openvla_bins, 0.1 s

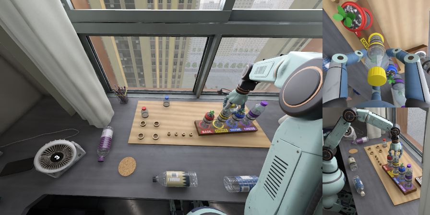R 405 17 653, 0 67 74, 83 -42 38, 51, tips 0 -33 146, 30 17 146, -29 17 146. Base. Camera 691, 0 -67 -74

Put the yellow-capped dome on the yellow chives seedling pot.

128 129 129 128 128 128 88 128 126 128 130 130 128 126 130 128 128 128 128
